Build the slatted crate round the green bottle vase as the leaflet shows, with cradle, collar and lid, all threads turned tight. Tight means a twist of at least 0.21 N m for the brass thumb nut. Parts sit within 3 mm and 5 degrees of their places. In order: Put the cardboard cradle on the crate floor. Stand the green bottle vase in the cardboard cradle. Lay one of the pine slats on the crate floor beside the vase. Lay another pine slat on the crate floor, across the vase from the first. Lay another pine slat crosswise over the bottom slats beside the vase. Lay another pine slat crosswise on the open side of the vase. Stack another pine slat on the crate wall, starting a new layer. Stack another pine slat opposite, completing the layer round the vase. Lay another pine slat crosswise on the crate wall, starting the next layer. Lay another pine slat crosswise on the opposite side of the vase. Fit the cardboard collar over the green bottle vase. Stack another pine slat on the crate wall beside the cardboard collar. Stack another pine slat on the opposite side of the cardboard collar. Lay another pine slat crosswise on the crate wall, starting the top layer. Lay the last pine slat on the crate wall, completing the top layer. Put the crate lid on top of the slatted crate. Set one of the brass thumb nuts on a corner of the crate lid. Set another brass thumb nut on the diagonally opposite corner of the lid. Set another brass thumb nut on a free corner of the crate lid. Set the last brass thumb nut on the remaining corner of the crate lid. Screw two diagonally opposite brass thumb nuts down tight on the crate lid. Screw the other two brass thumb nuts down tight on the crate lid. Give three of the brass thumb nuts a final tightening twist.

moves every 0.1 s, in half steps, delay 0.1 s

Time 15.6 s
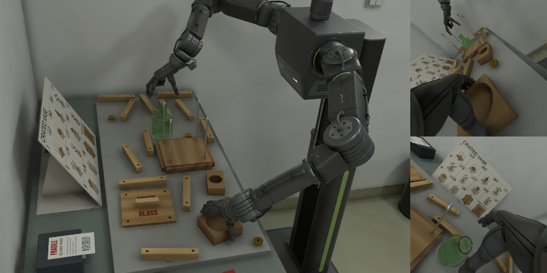C532 R474688618500600500403500474081t513489603i520589604m505590605r492534556l482533550e515620695 L526728495495599509551510415080t512520598i518403600m503402601r489402597l477409584e596641476

Li500499499m500505503r500504503
Lm500505503r500505503l500504502
Lm500505502r500506502
Lm500502501r500501500l499500500
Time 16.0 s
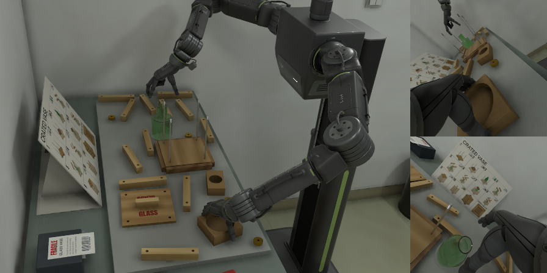C532 R474688619500600500403500474081t513489603i520589604m505590605r492534556l482533550e515620695 L526728495495599509551510415080t512524596i518402599m503408604r489407601l477416588e596641476

Lt500496502i500504502m500501500r500501500l499497498
Lt500491504i500506503m500502500
Lt501489505i500508503m500504500l500498499
Lm500505501r500503501
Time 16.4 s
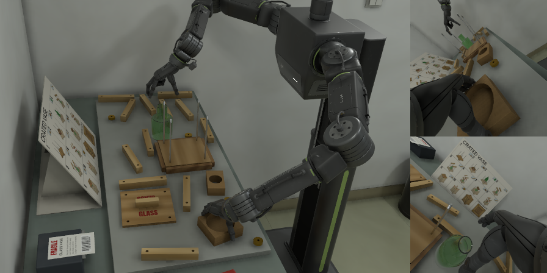C532 R474688619500600500403500474081t513489603i520589604m505590605r492534556l482533550e515620695 L526728495495599509551510415080t512518598i518406601m503409604r489408601l476414586e596641476

Lt500494503i500507503m500507502r500504501l500501501
L502488503m500507502
L502468503
L500438510r500507502
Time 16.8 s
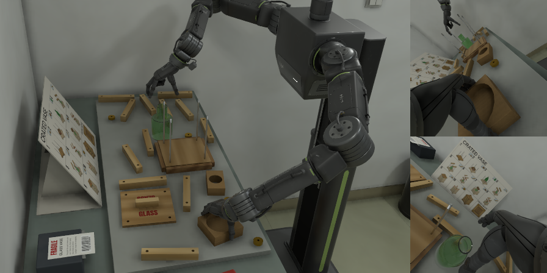C532 R474688618500600500403500474081t513489603i520589604m505590605r492534556l482533550e515620695 L526728495495599509551510415080t513515601i518407602m503410605r489409601l476414587e596640476

L496404522t498496501
L490380536500502500500e528450491
L486366551500504500500t496497500
L483362560500506500500
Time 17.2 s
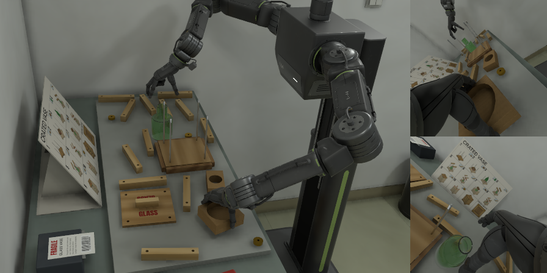C532 R474688618500600500403500474081t513489603i520589604m505590605r492534556l482533550e515620695 L525713498495599509551510415080t514515601i518408602m503411606r489411602l476414587e601633474

L481362564500506500500
L482364566500506500500
L480364567502506499500
L477370576502508499500
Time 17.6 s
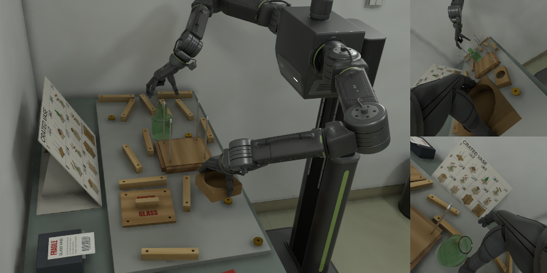C532 R474688619500600500403500475081t513489603i520589604m505590605r492534556l482533550e515620695 L522692508495600508549510413080t512516600i518409603m503412606r489412602l476414587e603628474

Re500500500 L473382589502508499500e462470502
L469402606501510502500e441470506
L464428621500510500500e425470510
L459452635501512502500
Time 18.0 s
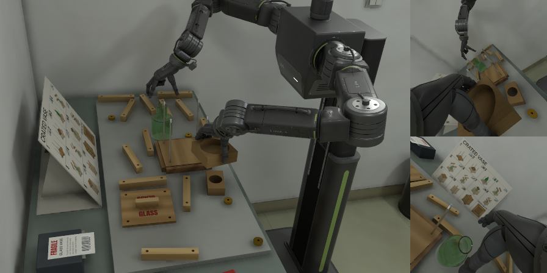C532 R474688618500600500403500474081t513489603i520589604m505590605r492534556l482533550e515620695 L517675521495600509545510411080t512516600i518409603m503412606r489412602l476414587e596624475

L456474641500512500500
L456488644501514502500
L457494646501514502500e381486543
L456496649503514501500e376480556
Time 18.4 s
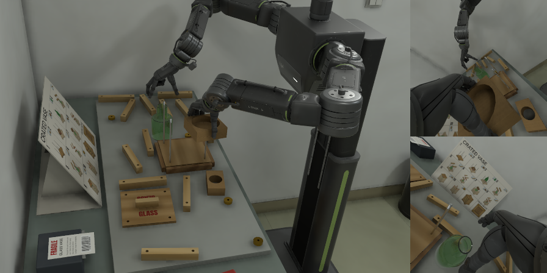C532 R474688619500600500403500474081t513489603i520589604m505590605r492534556l482533550e515620695 L510670543496600509539509408080t512516600i518409603m503412606r489412602l476414587e579621479

L456498649503512501500
L455500647501512502500
L455500647501512502500
L458508640501512502500e391498589
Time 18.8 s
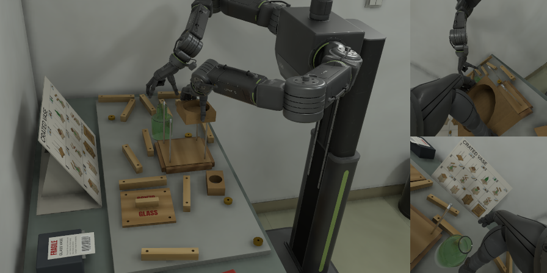C532 R474688619500600500403500474081t513489603i520589604m505590605r492534556l482533550e515620695 L503670565497600509532510406080t512516600i518409603m503412606r489412602l476414587e560618490

L461522631501510502500m501505500r501506501e401508592
L471550602501508502500e424520576
L482584566e448542555
L492608530e468558531
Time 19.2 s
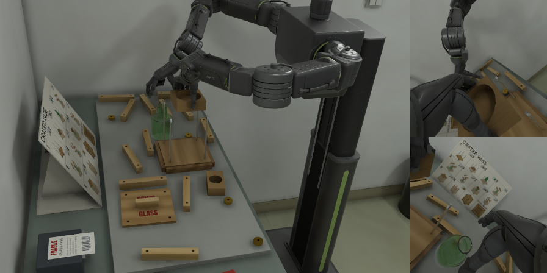C532 R473688619500600500403500475081t513489603i520589604m505590605r492534556l482533550e515620695 L497674585498600509527509404080t512516600i518409603m503412606r490412602l476414587e547620502

L498622508e485572517
L502626499e492576513
L503628498e492578517
L504620499e495574518
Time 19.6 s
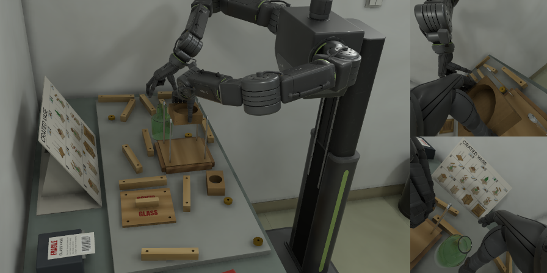C532 R473688619500600500403500474081t513489603i520589604m505590605r492534556l482533550e515620695 L496693587498599510526510404080t512516600i518409603m504412606r490412602l476414587e545631505

L504602499e497562517
L504574499e499546513
L503544498e500528507
Le499514506
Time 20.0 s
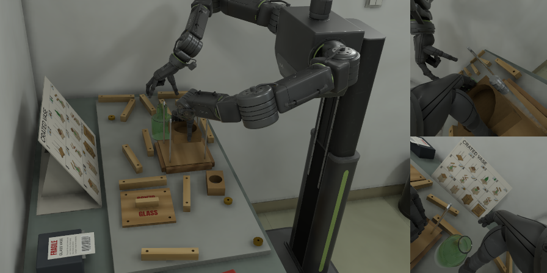C532 R473688619500600500403500474081t513489603i520589604m505590605r492534556l482533550e515620695 L496708587498599510526510404080t512516600i518409603m504412606r490412602l476414587e545639507

hold
Lt499496501m500505501
hold
hold
hold
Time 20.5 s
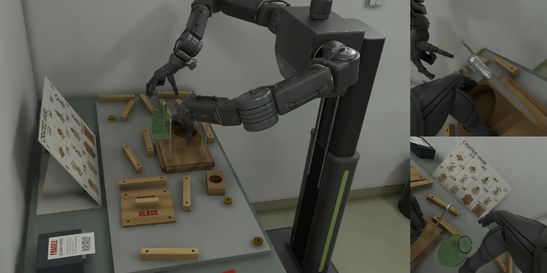C532 R473688619500600500403500474081t513489603i520589604m505590605r492534556l482533550e515620695 L496710587497599510526510404080t513516599i518409603m503413606r490413602l476414587e545639507

hold
L503498498
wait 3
L502512499502502499500
L501530502503504498500
L501550502505506497500
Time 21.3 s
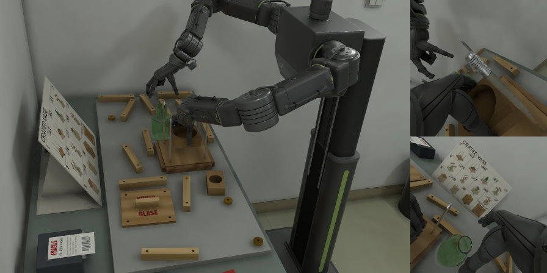C532 R474688619500600500403500474081t513489603i520589604m505590605r492534556l482533550e515620695 L496711587498599510526511404080t513516599i518409603m503413606r490413602l476414587e545641507

L501562502507506495500
L501556502506504498500
L503546501
hold
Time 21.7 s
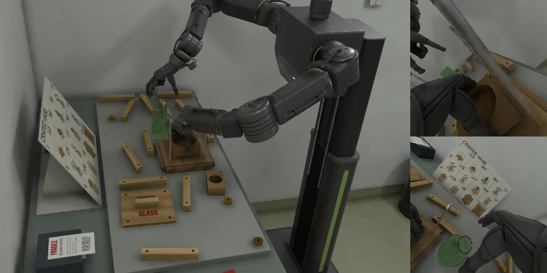C532 R473688619500600500403500474081t513489603i520589604m505590605r492534556l482533550e515620695 L496720587500599513523513404080t513516599i518409603m503413606r490413602l476414587e546650510

hold
L502504499
hold
hold
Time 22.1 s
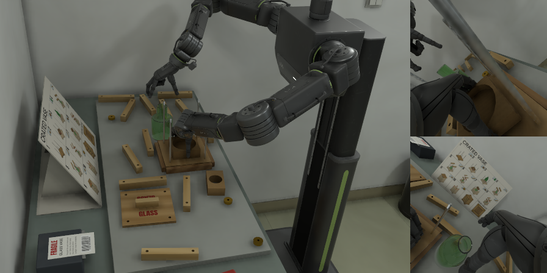C532 R474688619500600500403500474081t513489603i520589604m505590605r492534556l482533550e515620695 L496722587500599514523513404080t513516599i518409603m503413606r490413602l476414587e546651510

hold
R500512500t500505501i500492501m500494500 Lt498498501i500502500m500502500r500503501
R497526499t500511501i500486501m500489500 Lt499500500i500501500m500501500r500500501
R497538499t500512501m500488500 Lt500501500i500499500m500499500r500499500l500499500
R497540499t500505500i500496500m500495500 L503496501t498501499i500498499m500498499r500499500l500498499
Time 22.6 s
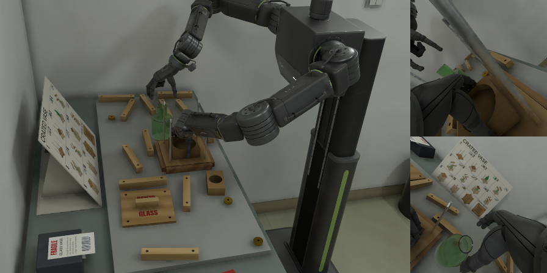C532 R473691619500600500403500475066t513499605i520576605m505580605r492534556l482533550e515621694 L496722587500599513523513404080t513518599i518408602m503412606r490411602l476414587e546651510

R499528498t500505500i500498500m500495500 L503480501t499502499i500498499m500498499r500498499
R500516500t500505500i500497500m500498500r500500499 L503458501t500503498i500497498m500497498r500497499l500497498e494470492
Rt500515500i500492500m500493499r500500498l500500498 L503424501t501507496i500493496m500490494r500491495l500493495e491448484
Rt500503500i500499500m500498500r500500499l500501500 L504394499t499504497m500490494r500489494l500489492e491432480
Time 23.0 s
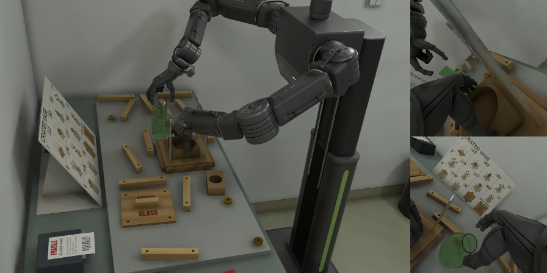C532 R472695619500600500403500474054t513507605i520572605m505575605r492534555l482533550e514623694 L496717587500599514523513404080t513522597i518404600m503407603r490407600l477412585e546648509

Rt500497500i500502500l500500501 L503370498t499500500r500492495e496420473
Ri500504500r500500501l500500501 L503356498t500498501i500498499e497416478
Rm500501500 L502350499e499414481
L502354499501498497500e503420483
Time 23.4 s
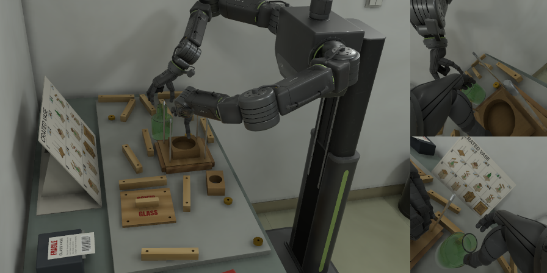C532 R472695619500600500403500474057t513505605i520574605m505574605r492534555l482533550e514623694 L495696587499599513523513404080t513522596i518400598m503399599r489399595l477403579e545634505

L491380497501486494500e500430490
L478412496502474492500
L467450494501462487500
L458476492501456487500
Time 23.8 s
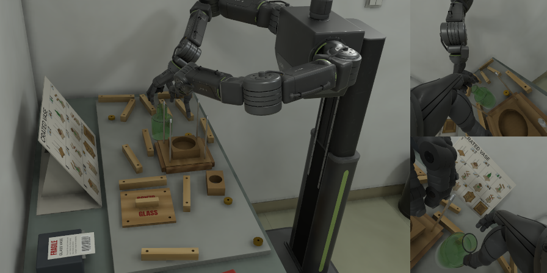C532 R472695619500600500403500474057t513504605i520574605m505574605r492534556l482533550e514623694 L493680587501599514534513407080t513522596i518400598m503399599r489399595l477403579e546624504

L457490491501452487500
L454496490502450489500
L456496489504450488500e489466520
L456498489505450489500
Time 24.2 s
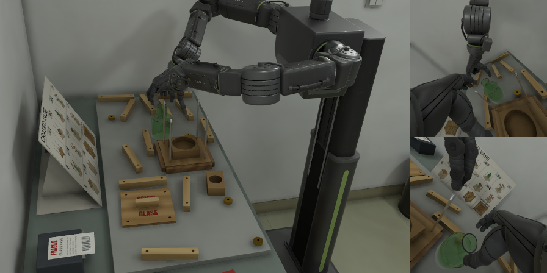C532 R472695619500600500403500474057t513504605i520574605m505574605r492534556l482533550e514623694 L486679585505599516558510419080t513522596i518400598m503399599r489399595l477403579e544619506

L456498489507452488500
L456498489508452490500
L456500489508452490500
L456498489508450490500
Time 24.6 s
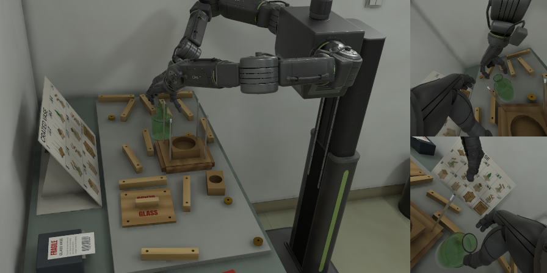C532 R472695619500600500403500474057t513504605i520574605m505574605r492534556l482533550e514623694 L478679584507598521577508437080t513522596i518400598m503399599r489399595l477403579e543614509

L457498491508450490500e484460540
L456498489509450492500e487458541
L459498489510450493500e488470535
L458500488510450493500e489488527
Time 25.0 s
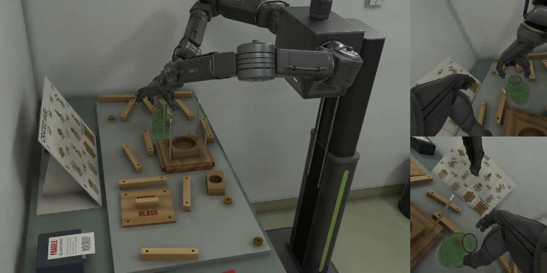C532 R472695619500600500403500474057t513504605i520574605m505574605r492534556l482533550e514623694 L471679582506596527592506460080t513522596i518400598m503399599r489399595l477403579e541608515

L459504487511450495500e490508517
L461516483511450495500e487522513
L464532476511450495500e487536509
L470550470514450495500
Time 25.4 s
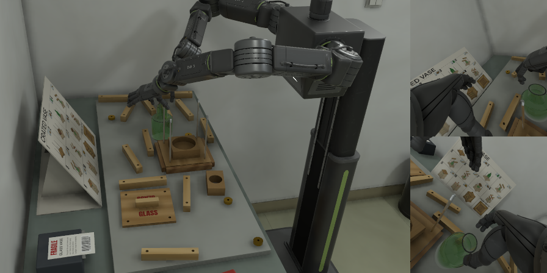C532 R472695619500600500403500474057t513504605i520574605m505574605r492534556l482533550e514623694 L464681580501594533599504486080t513522596i518400598m503399599r489399595l477403579e539610517

L476572461514450495500
L481590455513450498500
L484608448513448498500
L488620443513448501500
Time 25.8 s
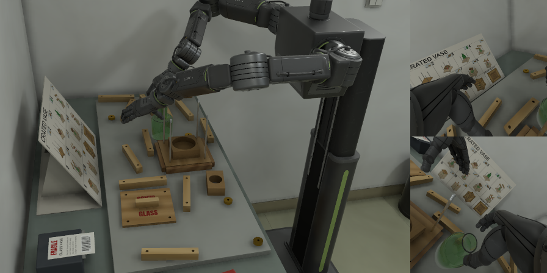C532 R472695619500600500403500474057t513504605i520574605m505574605r492534556l482533550e514623694 L460694574494592539599502513080t513522596i518400598m503399599r489399595l477403579e538622515

L488626440514448503500e510620493
L490624444514452503500
L493608451511458502500
L497586461508466502500
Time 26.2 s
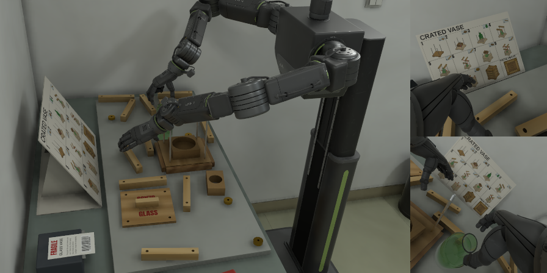C532 R472695619500600500403500474057t513504605i520574605m505574605r492534556l482533550e514623694 L457713566483589543593500538080t513522596i518400598m503399599r489399595l477403579e540639514

L499554474
hold
L503512493
hold
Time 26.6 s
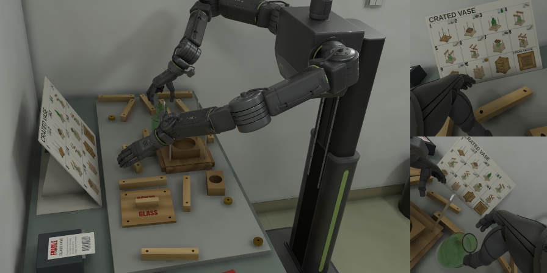C532 R472695619500600500403500474057t513504605i520574605m505574605r492534556l482533550e514623694 L457720563478588543589500546080t513522596i518400598m503399599r489399595l477403579e541646515

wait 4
R503498498
R502498496
hold
hold
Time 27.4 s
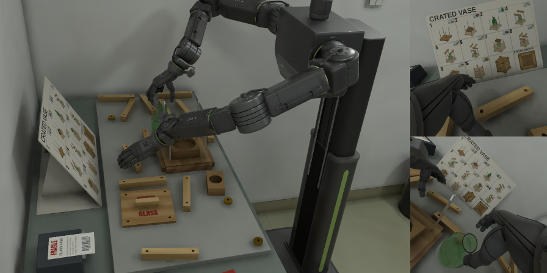C532 R472695619500600500403500474057t513504605i520574605m505574605r492534556l482533550e514623693 L457720563478588543589500546080t513522596i518400598m503399599r489399595l477403579e541646515

hold
hold
R504516499
R506534498
R506546498
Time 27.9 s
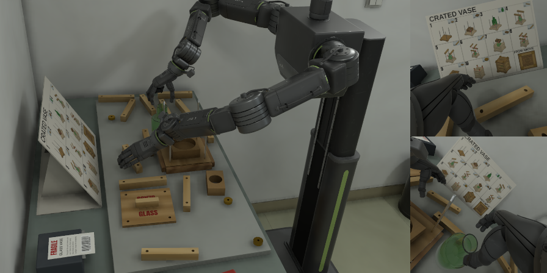C532 R472696619500600500403500474057t513504605i520574605m505574605r492534556l482533550e514624693 L457720563478588543589500546080t513522596i518400598m503399599r489399595l477403579e541646515

R503546498 L502498499
R503532498
hold
R503506501
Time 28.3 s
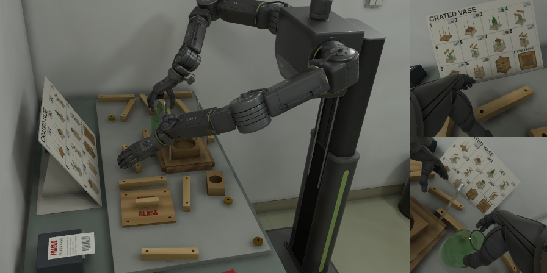C532 R473702618500600500403500475057t513504605i520574605m505574605r492534556l482533550e513628692 L457720563478588543589500546080t513522596i518400598m503399599r489399595l477403579e541646515

hold
R503500501
hold
Rt500502500i500498500m500497500
Rt500504500i500496500m500495500
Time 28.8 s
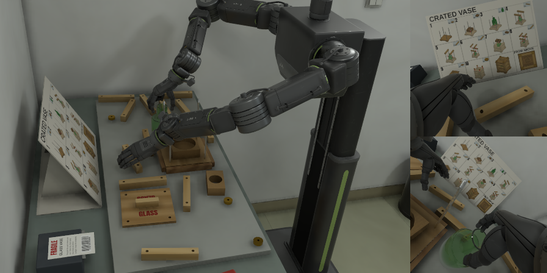C532 R473703618500600500403500474057t513504605i520574605m505574605r492534556l482533550e513628692 L457720563478588543589500546080t513522596i518400598m503399599r489399595l477403579e541646515

Rt500504500i500496500m500495500
Rt500504500i500496500m500495500
Rt500504500i500495500m500495500
Rt500504500i500495500m500495500
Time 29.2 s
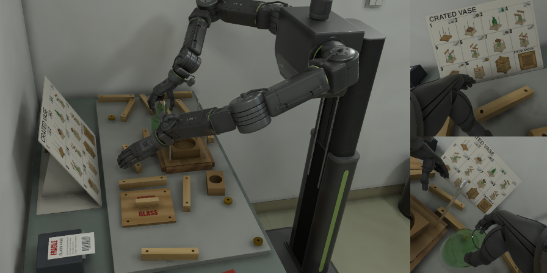C532 R473703618500600500403500474047t513509605i520569605m505568605r492534556l482533550e513628692 L457720563478588543589500546080t513522596i518400598m503399599r489399595l477403579e541646515

Rt500504500i500495500m500495500
Rt500504500i500495500m500495500
Rt500504500i500495500m500498500
Rt500504500i500494500m500501500
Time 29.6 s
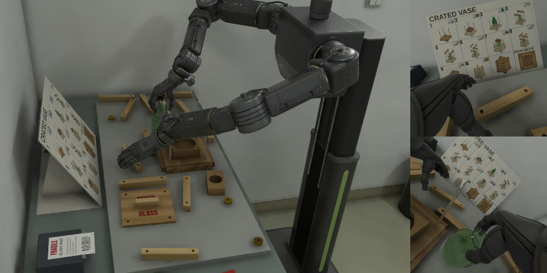C532 R473703618500600500403500474037t513513605i520563606m505563605r492534556l482533550e513628692 L457720563478588543589500546080t513522596i518400598m503399599r489399595l477403579e541646515

Rt499500500i500499500m500499500
Rt500507499i500496499m500495499r500500499l500500499
Rt501513497i499493498m500492498r500500497l501500498
Rt501514497
Rt501515497i499492498m500492498l501500498
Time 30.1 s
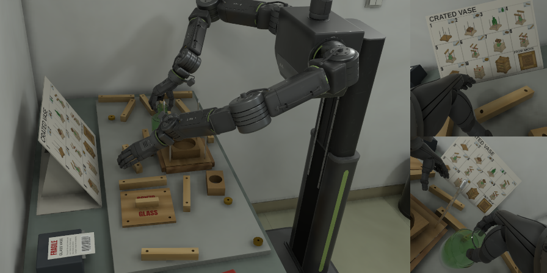C532 R473703618500600500403500474033t513516604i520561605m505562605r492534554l482533549e513628692 L457720563478588543589500546080t513522596i518400598m503399599r489399595l477403579e541646515

Ri499492499r500500498l500500498
R503496501r500500498
R503488501r500500498l500500498
R503478501
R506460498r500500498l501501498
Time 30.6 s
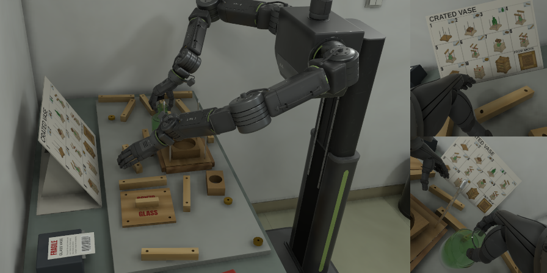C532 R473703619500600500403500474033t513516604i520561606m505562605r492533551l482533546e514628692 L457720563478588543589500546080t513522596i518400598m503399599r489399595l477403579e541646515

R512444499e506468508
R528430498t501516497i499492498m500492498r500501498l500501498
R543420499t501518496i499491498m500491497
R560420495t501520495i499490497m500490497
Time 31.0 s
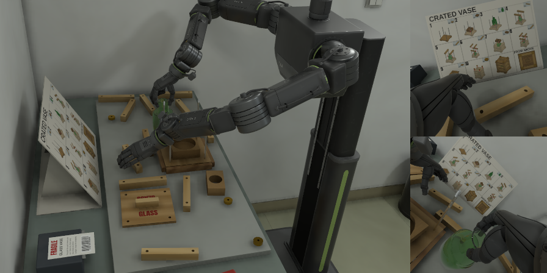C532 R475694619500600500403500475033t513516604i520560605m505562605r492534549l482534544e515623695 L457720563478588543589500546080t513522596i518400598m503399599r489399595l477403579e541646515

R570424486r500501499l500501499
R571440466t502520495
R564454441e474474455
R552472423e460474428
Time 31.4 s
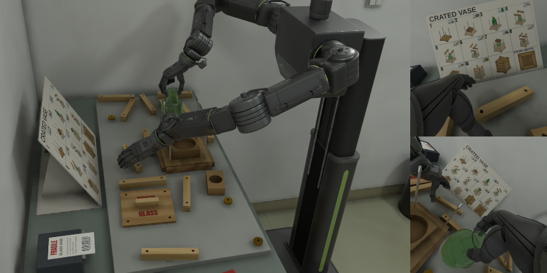C532 R485684616500600500403500475032t513516604i520560605m506561605r492535548l482535543e515619694 L457720563478588543589500546080t513522596i518400598m503399599r489399595l477403579e541646515

R538484414r499501499e456460404
R531492411e459450395
R528496413e465450393
R528496413e473448390
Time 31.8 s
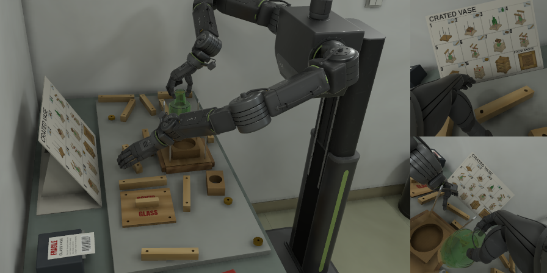C532 R490681603500600500403500475032t513516604i520560605m506561605r491536547l482535543e509612679 L457720562478588543589500546080t513522596i518400598m503399599r489399595l477403579e541646515

R527498416e480458393
R524506425
R520516438
R513524459
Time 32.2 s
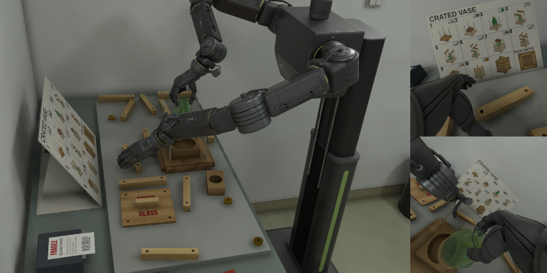C532 R494682590500600500403500475032t513516604i520560605m506561605r491536547l482535543e506608664 L457720562478588543589500546080t513522596i518400598m503399599r489399595l477403579e541646515

R509526477
R504518492
hold
hold
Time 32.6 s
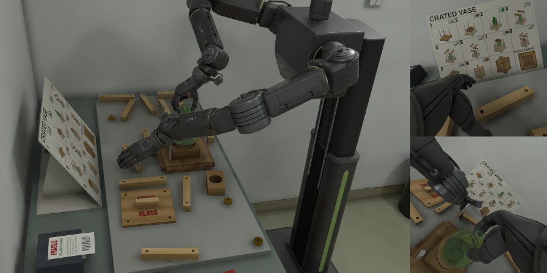C532 R495686586500600500403500475032t513516604i520560605m506561605r491536547l482535543e504610660 L457720562478588543589500546080t513522596i518400598m503399599r489399595l477403579e541646515

hold
hold
hold
Lt500497502i500503502m500501501r500507503
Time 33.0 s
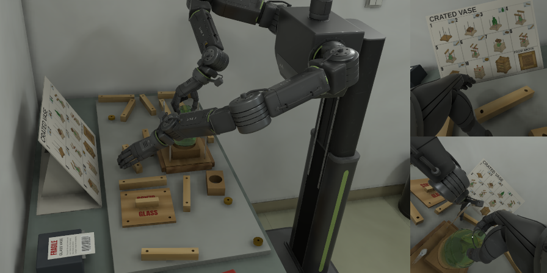C532 R495686586500600500403500474032t513516604i520560605m506561605r491536547l482535543e504610660 L457720562478588543589500546080t513522596i518400598m503399599r489399595l477403579e541646515

R503498501 Lt500494504i501507504m501505503r500537503l501518509
Lt501491506i502510506m502509506r501562482l503547507
Rt503520495 Lt501491505i502508505m502509505r502555460l505561484
Lt501494503l504543463
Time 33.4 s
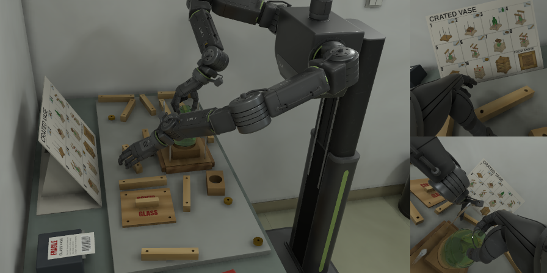C532 R495686586500600500403500474032t513516604i520560605m506561605r491536547l482535543e504610660 L457720562478588543589500546080t513515601i519407603m505406603r490451589l479437589e541646515

Lt499497501
Lr501501492l500502485
Lr500500495l501500495
R500500500501500502500 Lt500494501i500509501m500507500
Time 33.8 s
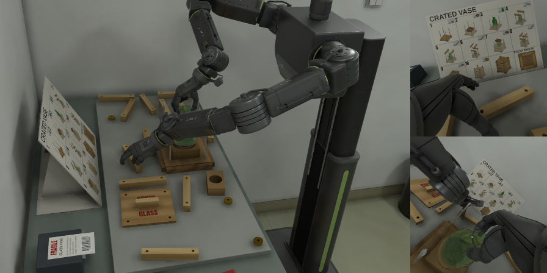C532 R495686586500600500403500474032t514516604i520560605m506561605r491536547l482535543e504610660 L457720562478588543589500546080t513511603i520410604m505410605r492467558l481467552e541646515

R499502498504500502500 Lt500488501i500514501m500512500
R499506498 Lt500487501i500514500m500513500
R500508500 Li500512500m500513501
R500510500503500501500 Li500512500m500513500
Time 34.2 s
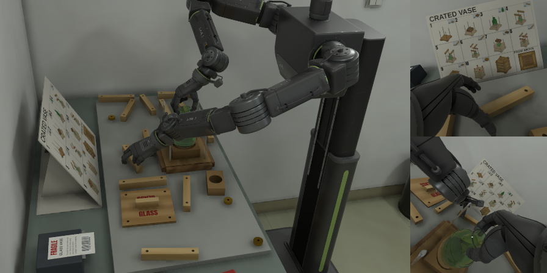C532 R495687586499600501403500474032t514516604i520560605m506561605r491536547l482535543e504611659 L457720562478588543589500546063t512500604i520426605m505422605r491466556l482467550e541646515

R501510502 Lt500498499i500506500m500512500
R503512501 Lt500497498i500505500m500505500
R503512501 Lt500491499m500504500
R503512501 Lt500490500
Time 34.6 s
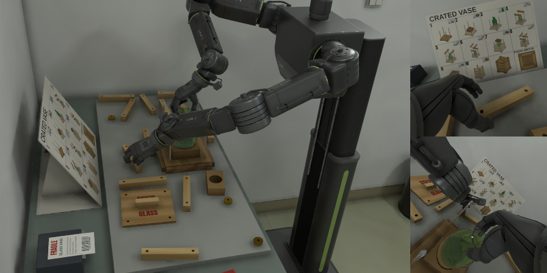C532 R494689586499600502403500474032t514516604i520560605m506561605r491536547l482535543e504612658 L457720562478588543589500546047t513494605i520435605m505434605r491466556l482467550e541646515

R503512501 Lt500497500i500503500m500504500l500500499
R503512501 Lt500499500i500501500m500501500
R503514501e498506494 Lt500498500i500501500
R503512501t500520495 Lt500492499i500503499m500502499r500500499
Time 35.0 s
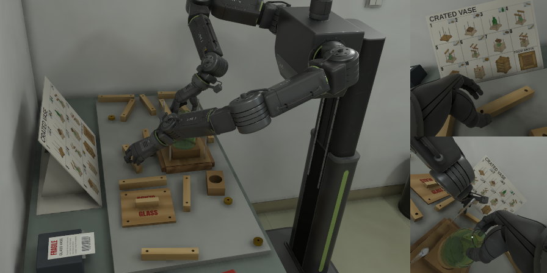C532 R494692586499600503403500474032t514516604i520560605m506561605r491536547l482535543e504614658 L457720562478588543589500546038t513488604i520437605m505437605r491466555l482467550e541646515

R503508501 Lt500499500i500499500m500499500r501500500
Lt500499500r500500501l500500501
Lt500502500r500500501
hold
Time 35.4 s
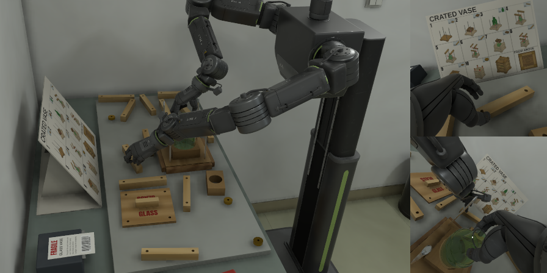C532 R494693586499600502403500474032t513516604i520560605m506562605r491536547l482535543e503614657 L457720562478588543589500546036t513485604i520437605m505437605r492466556l482467550e541646515

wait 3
R501498502
hold
hold
L504516502
L504532502
L504544502
L502544503
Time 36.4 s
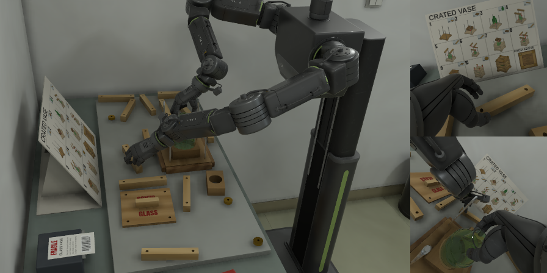C532 R494693586499600502403500474032t513516604i520560605m506562605r491536547l482535543e503614657 L457723562478588543589500546036t513485604i520437605m505436605r492466556l482467550e541649516

L504532502
L503518501
hold
hold
